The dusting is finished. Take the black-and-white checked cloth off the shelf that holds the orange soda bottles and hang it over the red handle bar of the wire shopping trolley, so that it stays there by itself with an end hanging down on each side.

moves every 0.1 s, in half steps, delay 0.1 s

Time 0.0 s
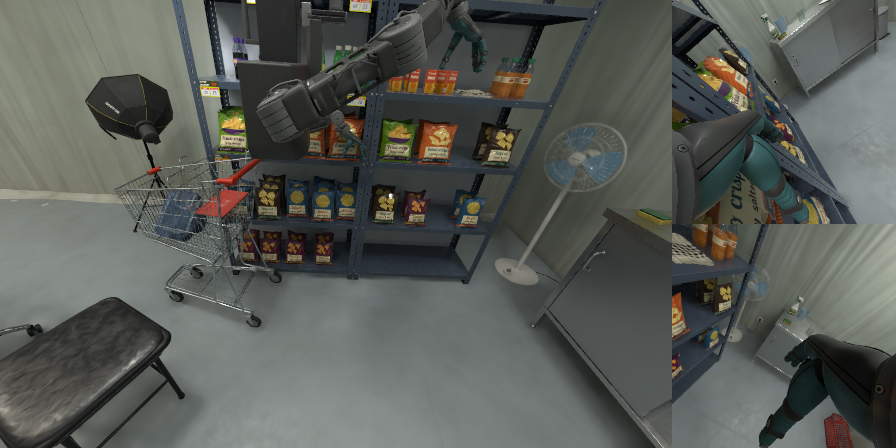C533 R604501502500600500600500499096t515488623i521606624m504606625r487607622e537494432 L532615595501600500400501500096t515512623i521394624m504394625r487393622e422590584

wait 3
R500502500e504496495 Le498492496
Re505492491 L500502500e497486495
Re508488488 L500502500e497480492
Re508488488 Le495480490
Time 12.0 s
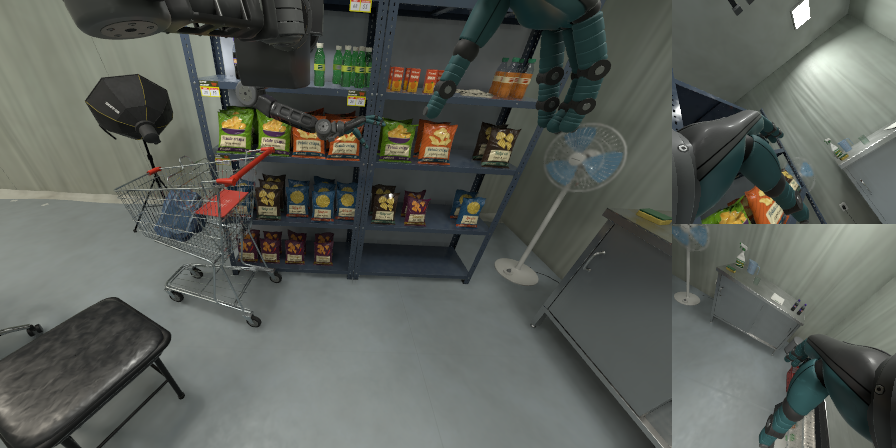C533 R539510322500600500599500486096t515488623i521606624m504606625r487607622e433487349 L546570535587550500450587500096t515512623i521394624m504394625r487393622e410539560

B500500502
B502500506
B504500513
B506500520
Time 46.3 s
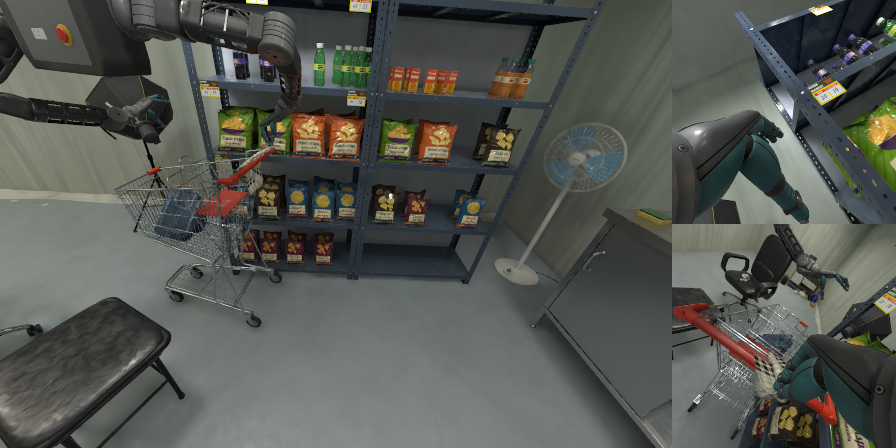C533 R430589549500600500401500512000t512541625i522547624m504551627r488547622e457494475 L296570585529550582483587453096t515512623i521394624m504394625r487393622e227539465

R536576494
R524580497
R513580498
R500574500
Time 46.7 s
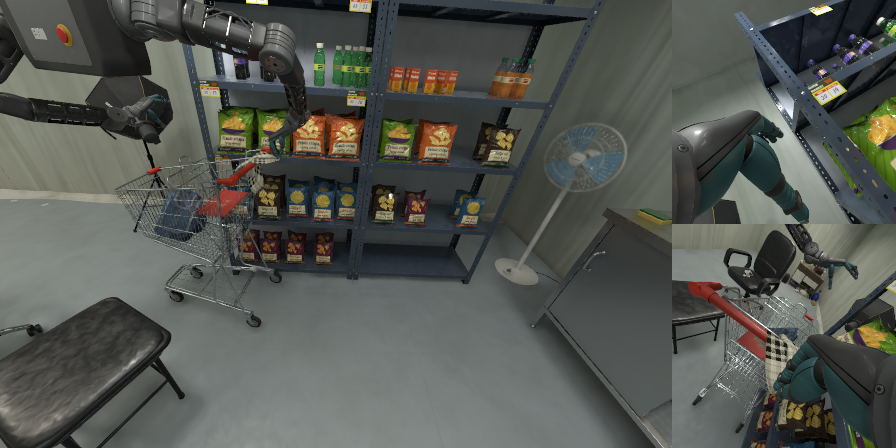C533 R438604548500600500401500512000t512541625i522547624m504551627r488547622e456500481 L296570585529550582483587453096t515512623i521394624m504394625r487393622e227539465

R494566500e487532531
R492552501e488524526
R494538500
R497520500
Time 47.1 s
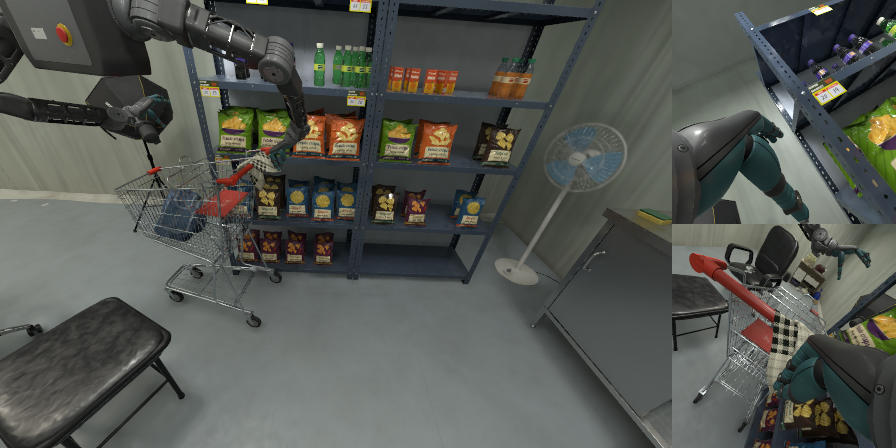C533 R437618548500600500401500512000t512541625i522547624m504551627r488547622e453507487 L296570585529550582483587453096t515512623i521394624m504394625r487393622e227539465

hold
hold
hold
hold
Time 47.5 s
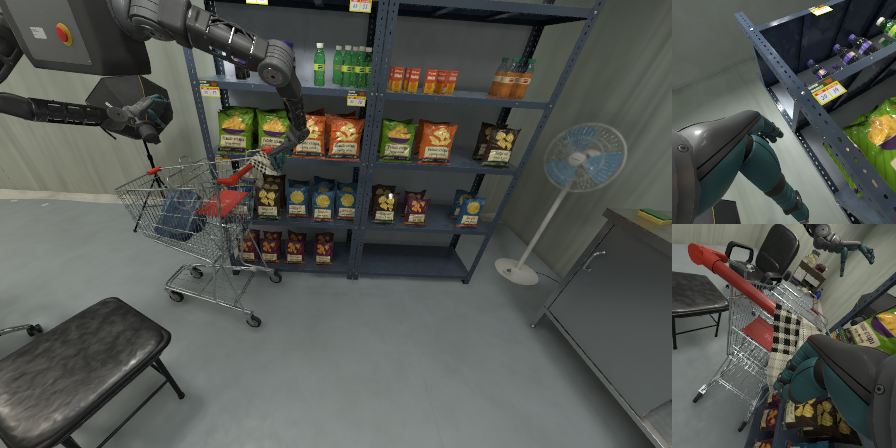C533 R437620548500600500401500512000t512541625i522547624m504551627r488547622e452509488 L296570585529550582483587453096t515512623i521394624m504394625r487393622e227539466

Ri497484492
Rt505520491i498493496m500495496r499506501
Rt504497498i500512501m499514500r499516501
Rt503479500i501528502m500522499r499524500
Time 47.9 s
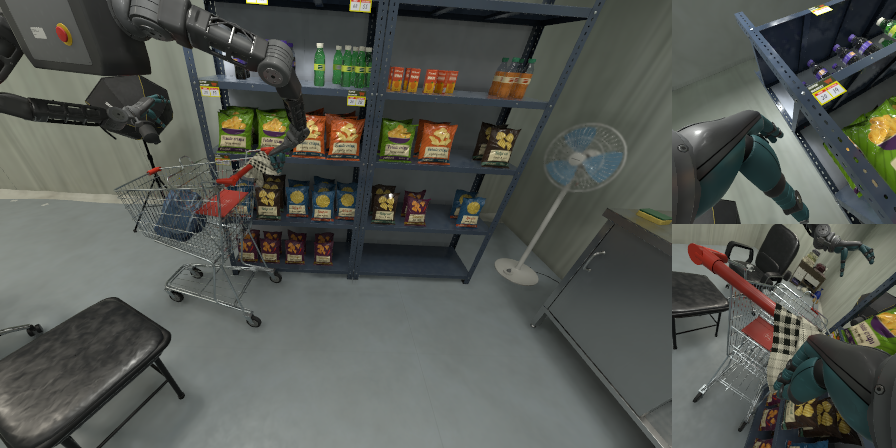C533 R437620548501600500401501512000t512541624i521547625m504551627r487548622e452509488 L296570585529550582483587453096t515512623i521394624m504394625r487393622e227539466

Rt504473501i500526501r500525500
Rt502476501i499517500m501512499r501515499
Rt500490500i499508499m500508499r501508499
Rt500498500
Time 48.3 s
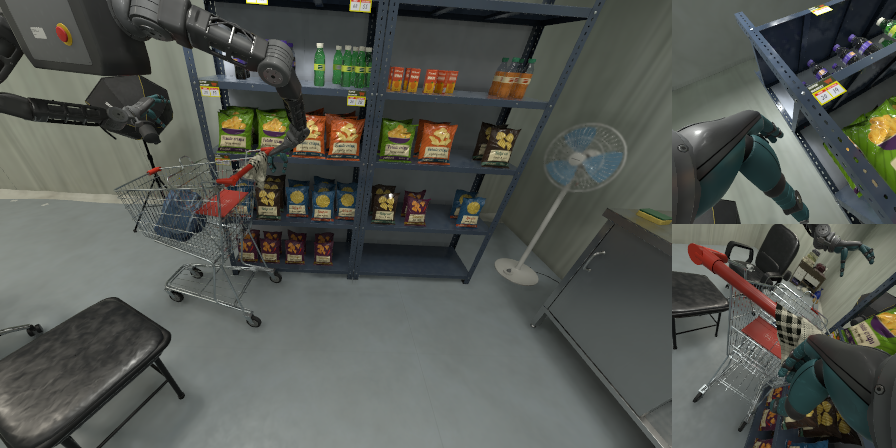C533 R437620548501600500401501512040t515518625i521574626m504572626r487575623e452509488 L296570585529550582483587453096t515512623i521394624m504394625r487393622e227539466

Ri500502500m500503500
Rt500501500
hold
R511492499
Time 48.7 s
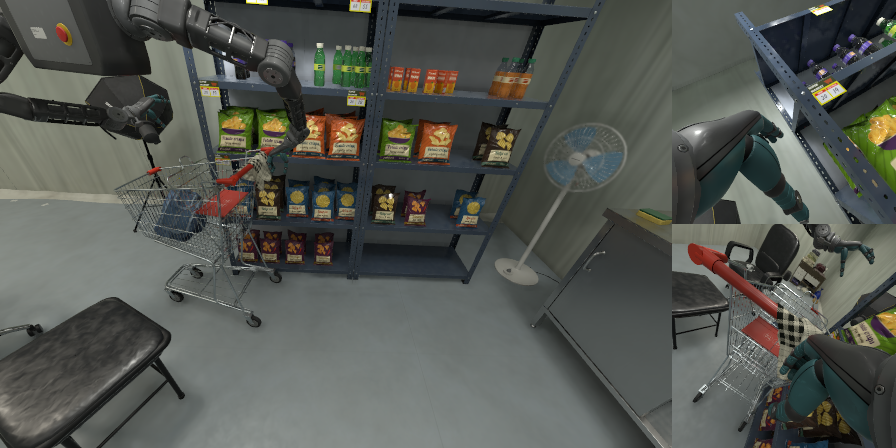C533 R437620548501600500401501512046t515516625i521577626m504577625r487578622e452509488 L296570585529550582483587453096t515512623i521394624m504394625r487393622e227539466

R527482496
R542466494
R551452493
R552432492
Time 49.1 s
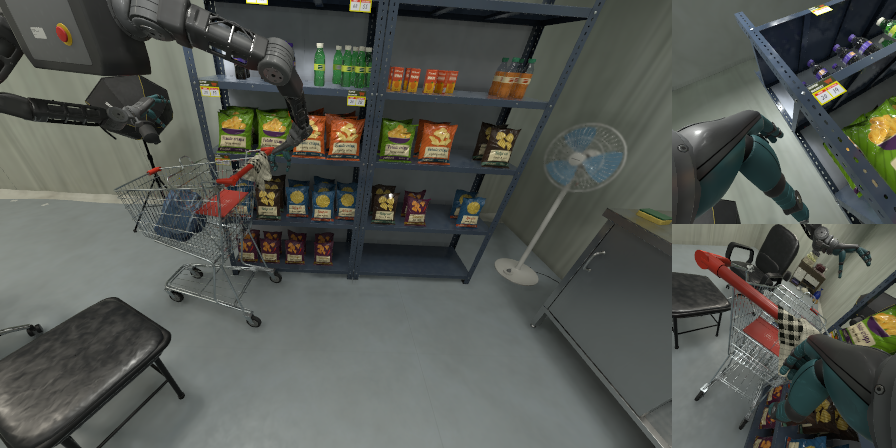C533 R441617547501600500401501512046t515517624i521577626m504577625r487578622e453507486 L296570585529550582483587453096t515512623i521394624m504394625r487393622e227539466

R549414492
R539404494
R529406496e511456465
R521416497e508462470
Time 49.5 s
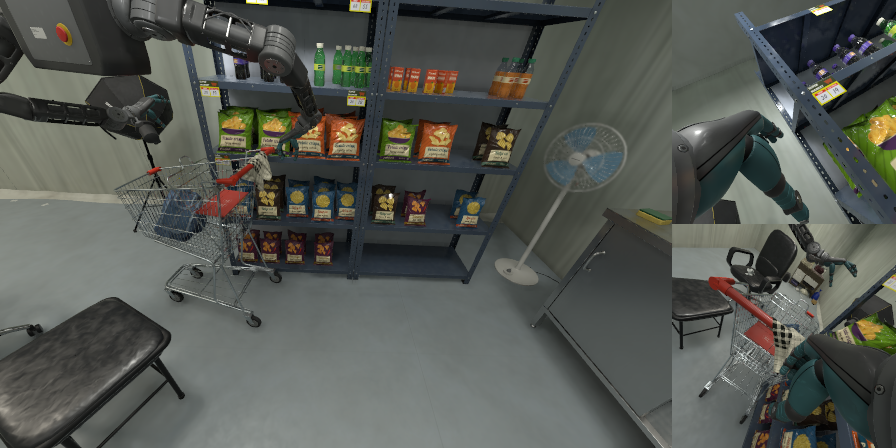C533 R451601545501600500401501512046t515517624i521577626m504577625r487578622e456499479 L296570585529550582483587453096t515512623i521394624m504394625r487393622e227539466

R518428497e505472473
R514444496e503480479
R510460498
R506476500
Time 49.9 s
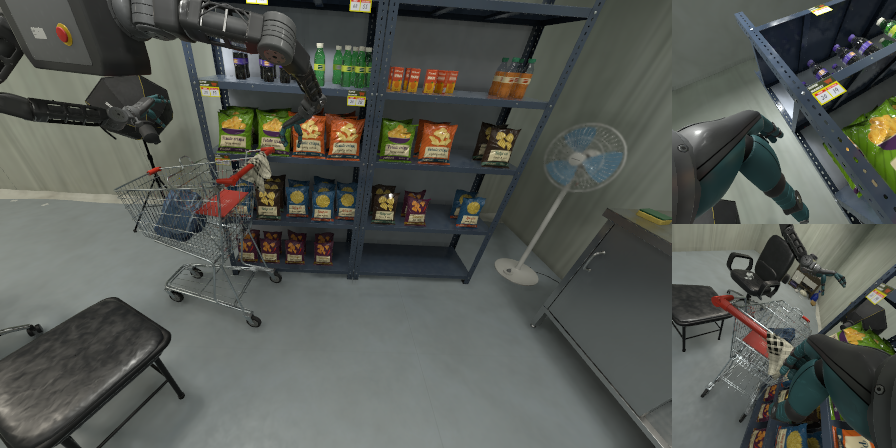C533 R455586545501600500401501512046t515517624i521577626m504577625r487578622e457493473 L296570585529550582483587453096t515512623i521394624m504394625r487393622e227539466

hold
hold
hold
hold
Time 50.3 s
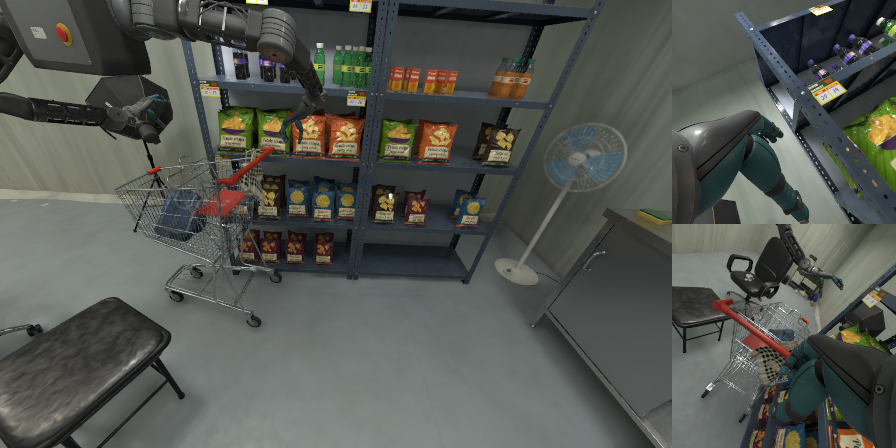C533 R456583545500600500401500512046t515517624i521577626m504577625r487578622e457492472 L296570585529550582483587453096t515512623i521394624m504394625r487393622e227539466

hold
hold
hold
hold
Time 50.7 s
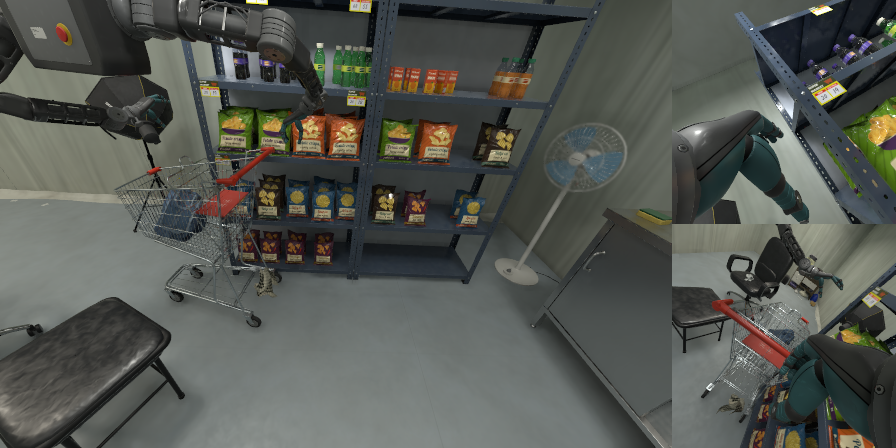C533 R455583545500600500401500512046t515517624i521577626m504577625r487578622e457492472 L296570585529550582483587453096t515512623i521394624m504394625r487393622e227539466

hold
hold
hold
hold
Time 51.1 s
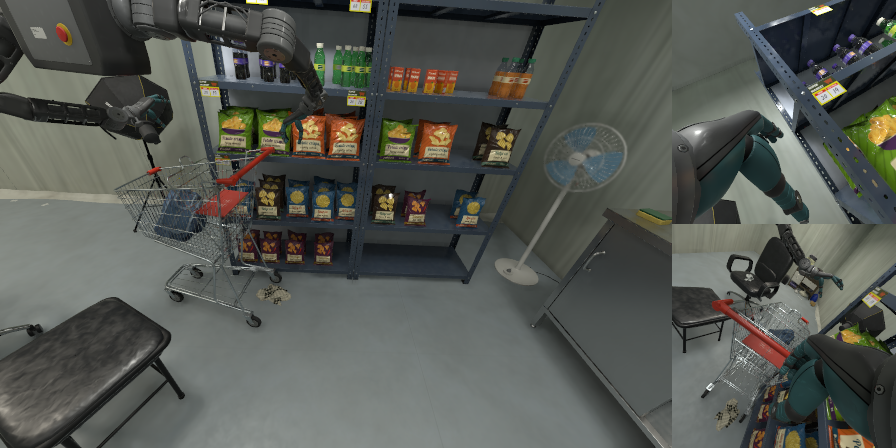C533 R455583545500600500401500512046t515517624i521577626m504577625r487578622e457492472 L296570585529550582483587453096t515512623i521394624m504394625r487393622e227539466

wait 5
B501495500
B505486500
B509475500
B513465500
B516455500
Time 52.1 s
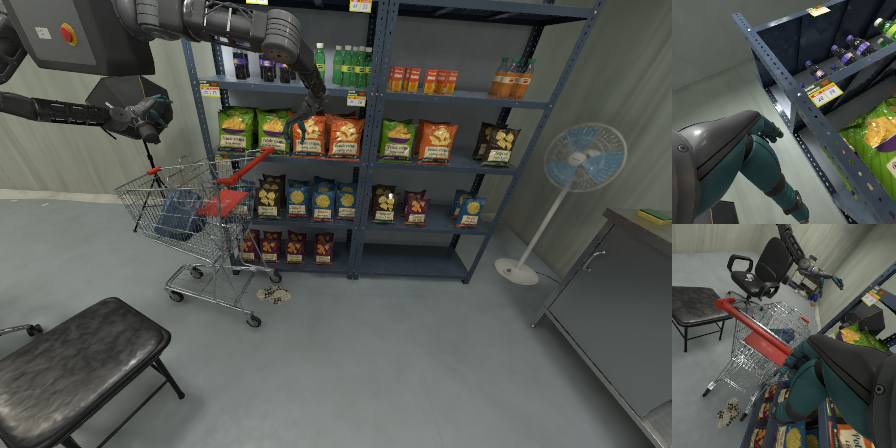C533 R460583545500600500401500512046t515517624i521577626m504577625r487578622e462492472 L301570585529550582483587453096t515512623i521394624m504394625r487393622e232539466

B519447500
B521440500
B523436500
B524433500
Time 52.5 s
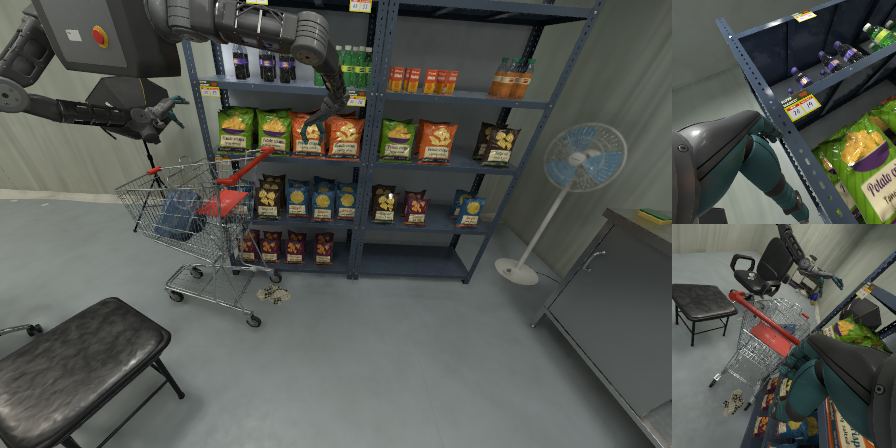C533 R482583544500600500401501512046t515517624i521577626m504577625r487578622e484492472 L323570585529550582483587453096t515512623i521394624m504394625r487393622e254539465

B524432500
B524433500
B523436500
B521441500
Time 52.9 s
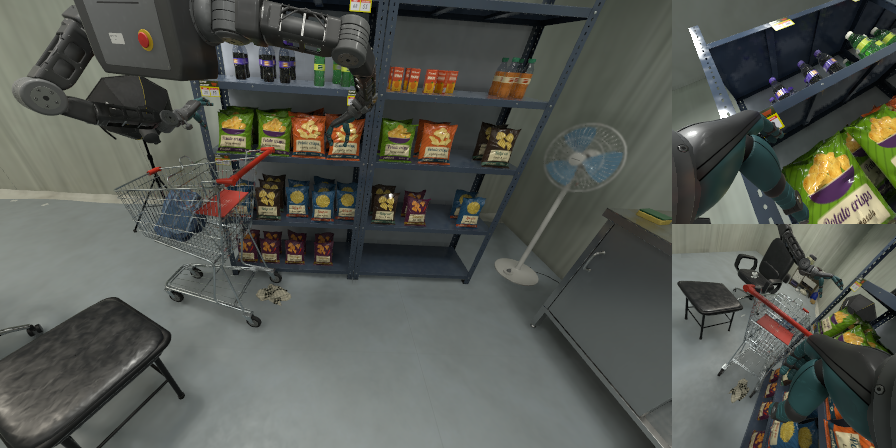C533 R511583544500600500401501512046t515517624i521577626m504577625r487578622e513492472 L352570585529550582483587453096t515512623i521394624m504394625r487393622e283539465

R498500499 B519447500
B516455500
B513464500
B509475500
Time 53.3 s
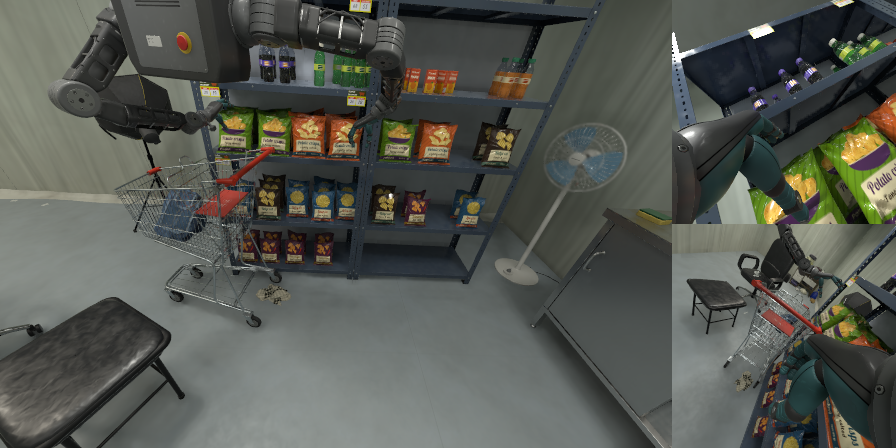C533 R535583544500600500401500512046t515517624i521577626m504577625r487578622e536492471 L375570585529550582483587453096t515512623i521394624m504394625r487393622e306539465

B505486500
hold
hold
hold
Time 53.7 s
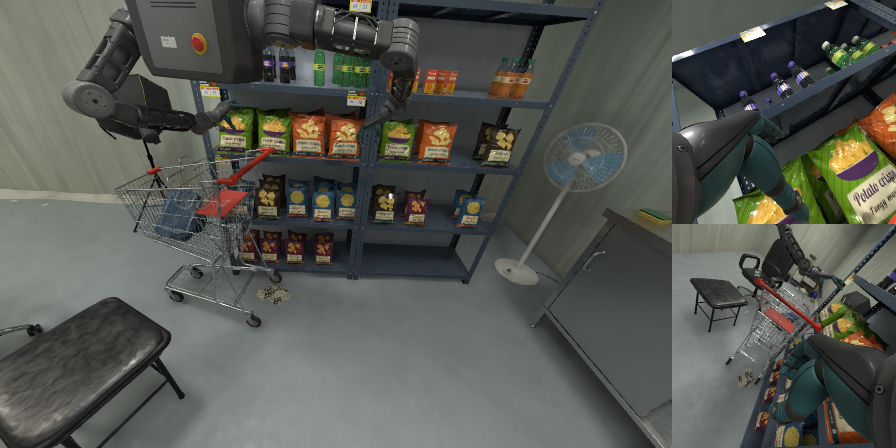C533 R542583544500600500401500512046t515517624i521577626m504577625r487578622e544492471 L383570585529550582483587453096t515512623i521394624m504394625r487393622e314539465

hold
hold
hold
R485508493500504500500t500496500i500505500m500505500r500504500
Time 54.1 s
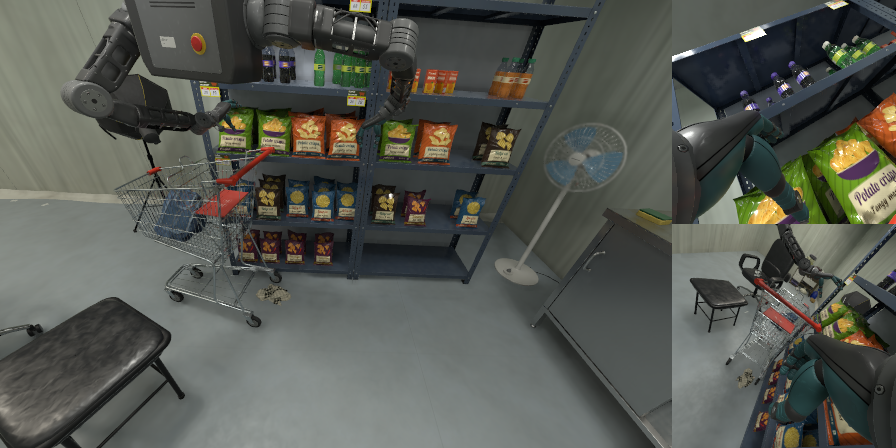C533 R541583544500600500401500512046t515517624i521577626m504577625r487578622e543492471 L382570585529550582483587453096t515512623i521394624m504394625r487393622e313539465

R468516486500508500500t500493500i500507500m500508500r500507500
R450526476500514500500i500507500m500507500
R441532471500518500500
R429542463500520500500
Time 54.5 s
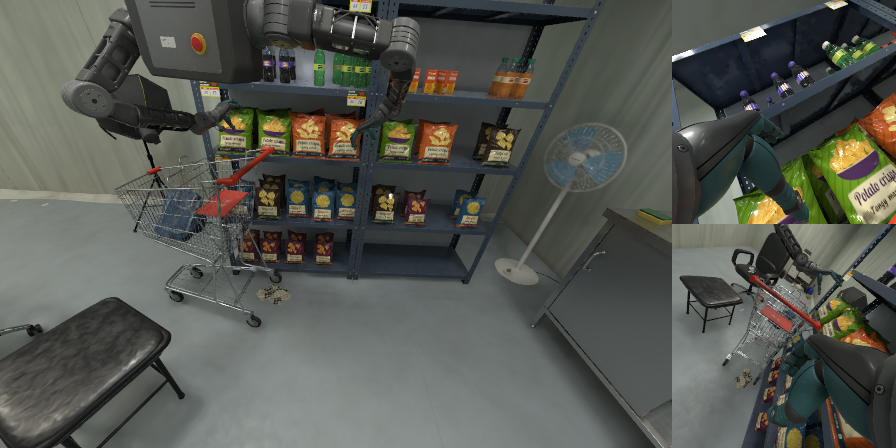C533 R535587541501600500402501519059t515511624i521584626m504584625r487584622e543492468 L382570585529550582483587453096t515512623i521394624m504394625r487393622e313539465

R419550460502522501500
R416556457502524501500
R416560457500522500500
R420566458500522500500
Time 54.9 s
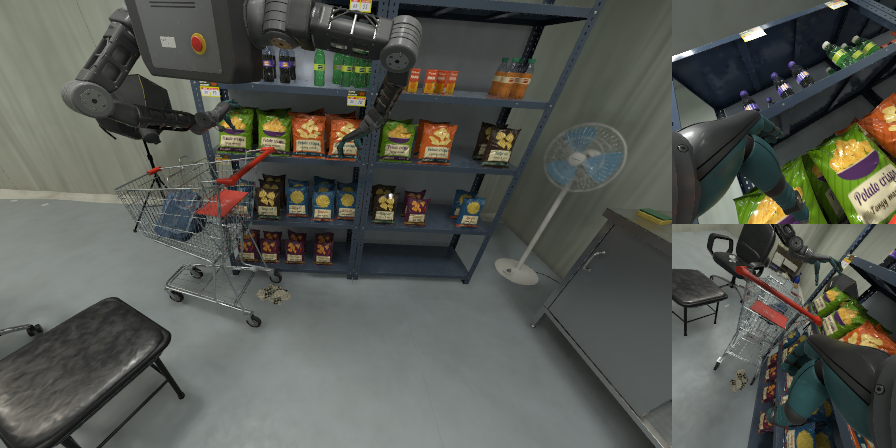C533 R519597533500600500406500534060t515510624i521584626m504584625r487584622e542492460 L382570585529550582483587453096t515512623i521394624m504394625r487393622e313539465

R423570458502520501500
R427574456500520500500
R430576456498518499500
R434580460498516499500e500530531
